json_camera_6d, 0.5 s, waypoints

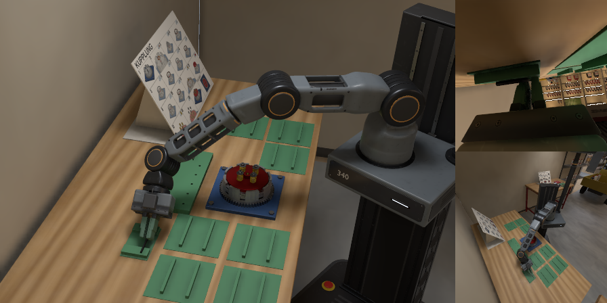R -199 205 1572, -17 95 -26, 98 14 -15, 6. Base. Camera 1088, 4 -83 -56
{"arm": {"position": [-0.199, 0.205, 1.572], "rotation": [0.107, 0.283, 0.953, 0.979, 0.138, -0.151], "gripper": 0.006}, "base": [0.000, 0.000, 0.000]}

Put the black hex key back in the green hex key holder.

{"arm": {"position": [-0.199, 0.194, 1.564], "rotation": [0.110, 0.277, 0.955, 0.979, 0.138, -0.153], "gripper": 0.040}, "base": [0.000, 0.000, 0.000]}
